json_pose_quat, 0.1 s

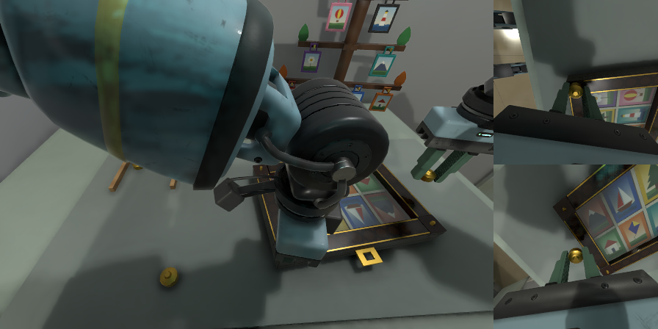R 466 -377 99, 1 0 -100, 32 95 0, 25. L 378 -86 67, 0 1 -100, 96 -28 -1, 25. Base. Camera 251 -9 372, 71 -8 -70, -11 -99 0
{"right": {"position": [0.466, -0.377, 0.099], "rotation": [0.006, 0.162, 0.987, 0.000], "gripper": 0.025}, "left": {"position": [0.378, -0.086, 0.067], "rotation": [0.004, -0.801, -0.598, -0.001], "gripper": 0.025}, "base": [0.000, 0.000, 0.000]}

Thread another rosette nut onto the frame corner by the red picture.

{"right": {"position": [0.438, -0.368, 0.099], "rotation": [0.002, -0.033, 0.999, 0.000], "gripper": 0.019}, "left": {"position": [0.378, -0.087, 0.066], "gripper": 0.019}}
